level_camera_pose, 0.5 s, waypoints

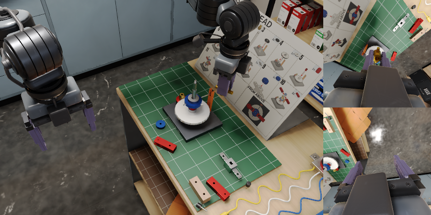R -199 492 364, 0 100 0, -88 0 -48, 94. L 171 569 573, 0 100 -1, -54 0 -84, 23. Base. Camera 1619, 0 75 66, 100 0 0
R450623341500600500412500452094 L543642393500600499446500416023 B500500500

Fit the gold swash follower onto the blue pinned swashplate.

L525635403500600500413500450000
